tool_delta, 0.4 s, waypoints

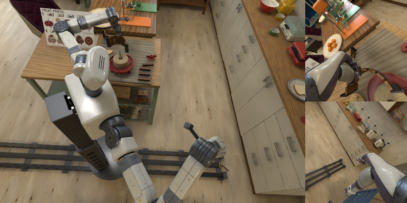R 288 737 211, 0 100 0, 87 0 48, 96, tips 15 -12 123, 21 106 124, 4 106 125, -13 107 122, -28 104 102. L -194 938 1155, 2 98 -21, -5 -21 -98, 3, tips 14 -36 124, 24 -54 126, 6 -55 125, -10 -42 56, -22 -42 51. Base. Camera 2023, 7 86 51, 100 -8 0

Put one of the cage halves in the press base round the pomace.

R500500500 L511531554499505479497t504477491i497512495m499509496r500500500l500500499 B500500500
